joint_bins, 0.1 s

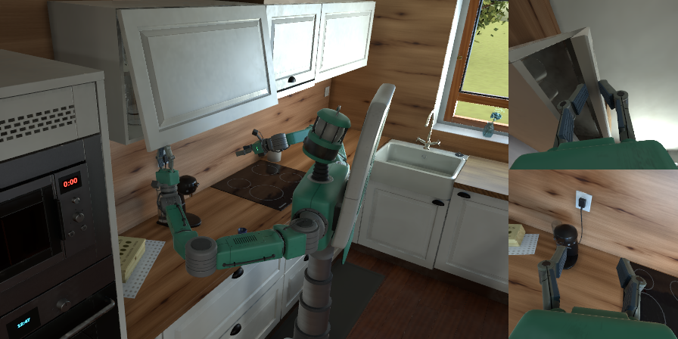R joints 135 72 59 136 44 65 79, 523 -353 415, 92 -3 -39, -3 -100 0, 79. L joints 89 48 94 96 -88 74 55, 578 276 628, 19 -15 97, -95 21 22, 20. Torso joints 408. Base. Camera -251 1578 1211, 31 -86 -39, -93 -36 4

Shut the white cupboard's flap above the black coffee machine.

129 128 128 128 129 128 128 175 125 112 132 100 117 135 141 0 127 128 128 128
